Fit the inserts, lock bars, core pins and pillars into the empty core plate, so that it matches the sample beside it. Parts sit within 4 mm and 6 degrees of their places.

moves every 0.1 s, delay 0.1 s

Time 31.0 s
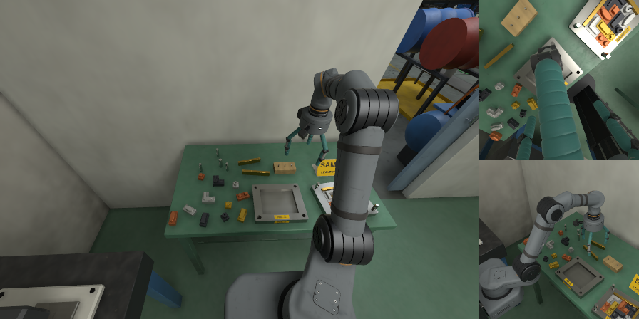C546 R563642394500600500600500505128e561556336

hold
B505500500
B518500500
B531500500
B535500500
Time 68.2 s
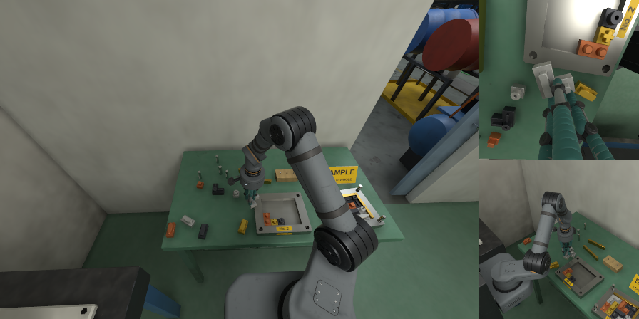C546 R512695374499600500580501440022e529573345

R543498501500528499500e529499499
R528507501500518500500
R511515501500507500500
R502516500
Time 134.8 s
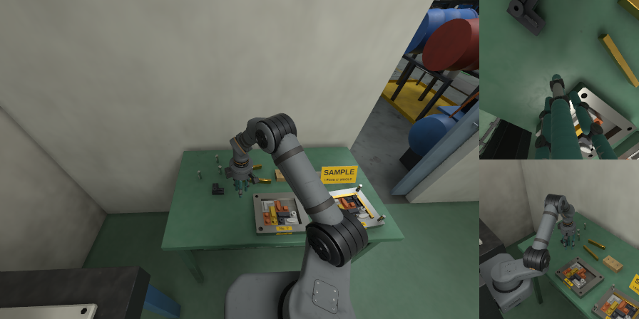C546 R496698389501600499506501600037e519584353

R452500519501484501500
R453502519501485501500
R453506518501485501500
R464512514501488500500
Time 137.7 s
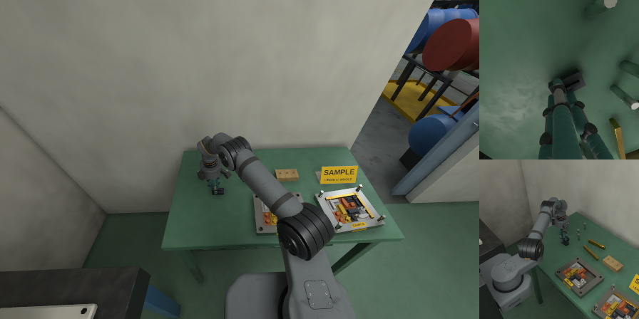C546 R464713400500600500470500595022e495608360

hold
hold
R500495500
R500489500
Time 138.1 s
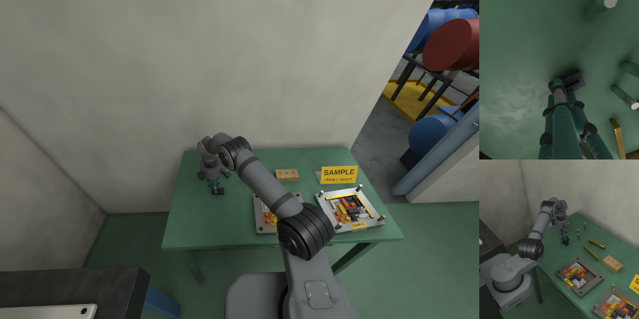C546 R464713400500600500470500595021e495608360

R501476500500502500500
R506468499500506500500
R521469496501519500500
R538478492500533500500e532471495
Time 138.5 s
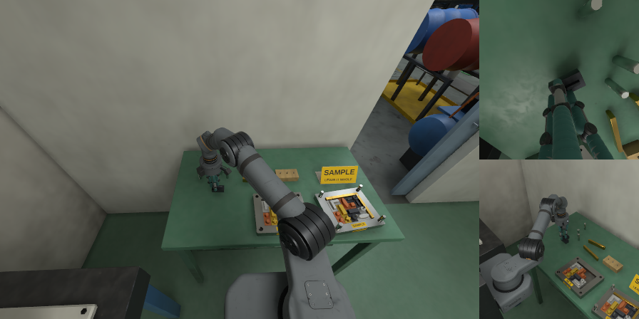C546 R465704400500600500474500597021e497602359

R545486490499540500500
R546491490499541500500
R544492490499541500500
R543492490499541500500
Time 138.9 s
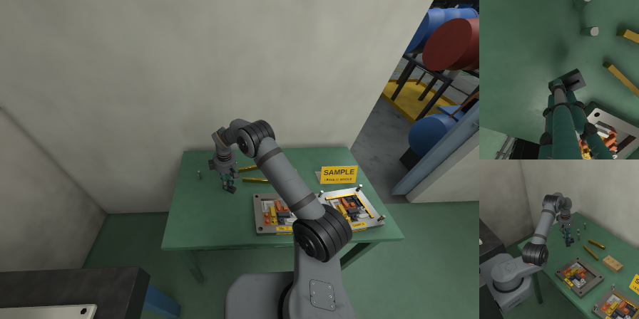C546 R483698397499600501531500595021e511590356

R545492490500541499500
R545492490499541499500
R544491490499541500500
R543492491499541500500
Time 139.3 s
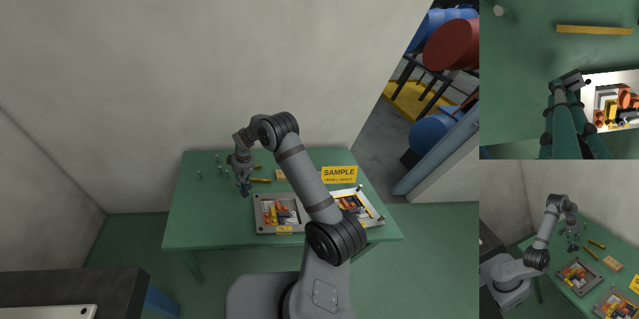C546 R503695393499600501581500558021e525582354

R544492490499541499500
R545492490499540499500
R545492490500541499500e531492491
R544492490500541499500
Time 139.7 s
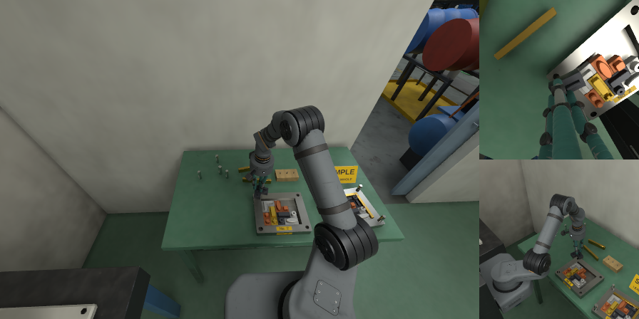C546 R523693389499600500600501499021e539575351

R544492490499541500500
R543492491499541500500
R544493491499541500500
R543495490500540500500
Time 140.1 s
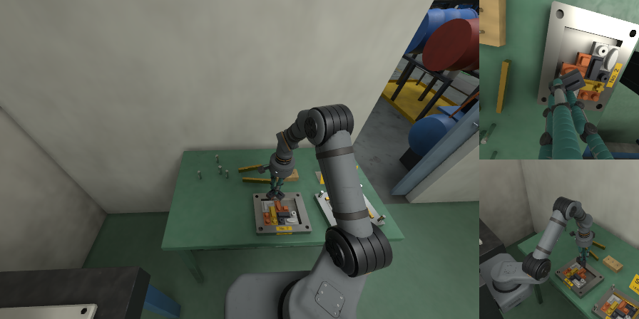C546 R542690385499600500580501439021e552572347

R539503490500536500500
R532512493499530499500
R518520496499517499500
R505522499
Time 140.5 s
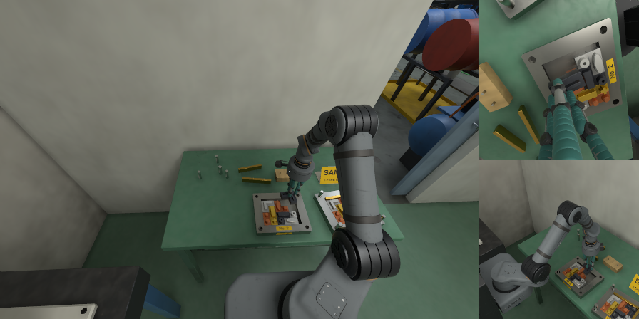C546 R560692382499600500535501407021e563571346

R499519499
R498513500500500500500
R499507500
R500503500
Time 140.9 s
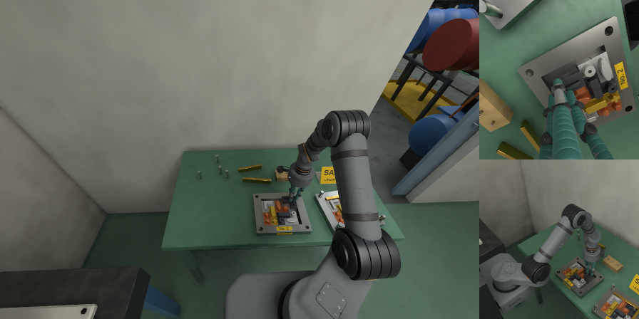C546 R561701381500600500531500405021e564577350

hold
hold
hold
hold
R500503499
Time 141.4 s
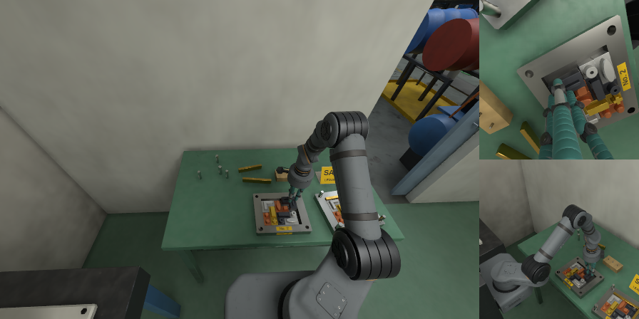C546 R561703381500600500531500405021e564578350

R500508499
R500512499
R500513499
R499508499
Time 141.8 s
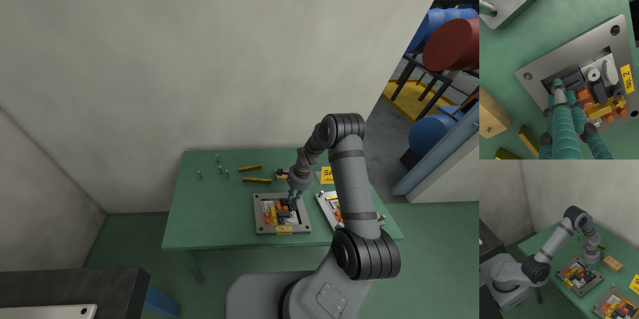C546 R561706381500600500531500405021e564581352

R498502498
R498499497
R498499496
hold
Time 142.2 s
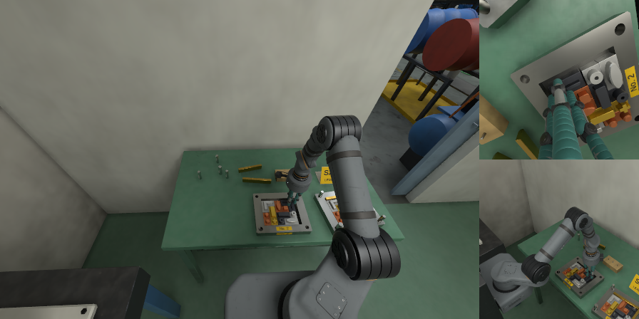C546 R561709381500600500531500405021e563583353

hold
hold
R500499500500500500510
R500499500500500500508
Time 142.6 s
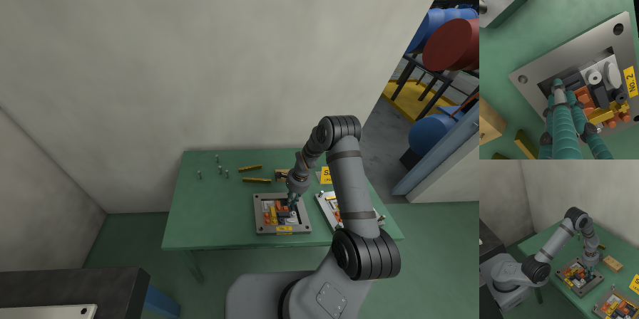C546 R560710380500600500531500405021e563583353

hold
hold
R500499500
R500495499
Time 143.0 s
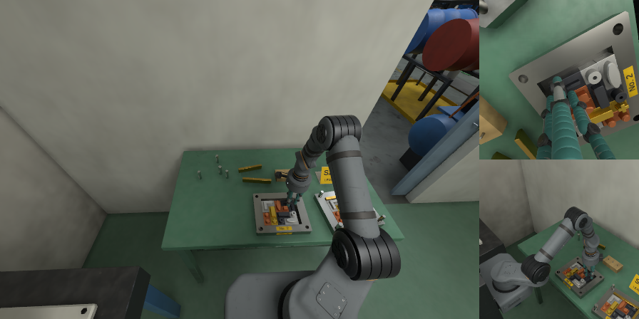C546 R560709380500600500531500405029e563583353

R500491499
R500488500
R500490500
hold
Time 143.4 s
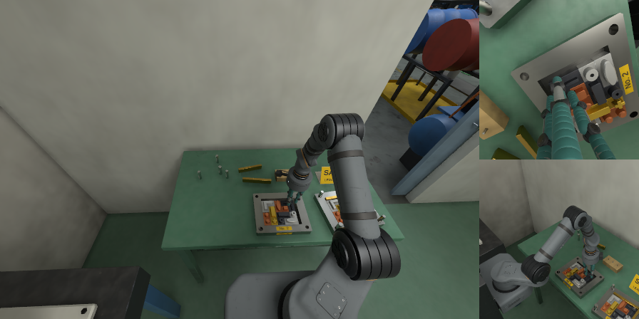C546 R560706380500600501531501405029e563580352

hold
R500500500
hold
R500496500500500500509
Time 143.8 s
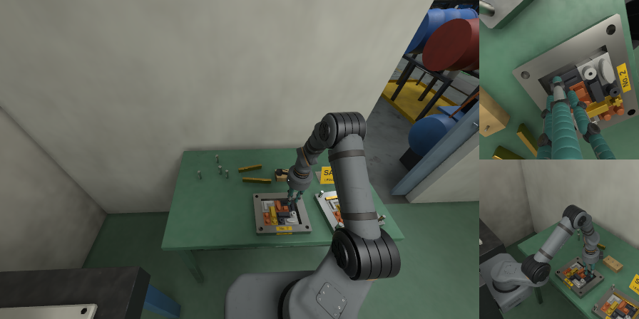C546 R560704380500600500531500405029e563579351

R500490500
R494486506500497500500
R485486516500492500500
R476490527500488500500
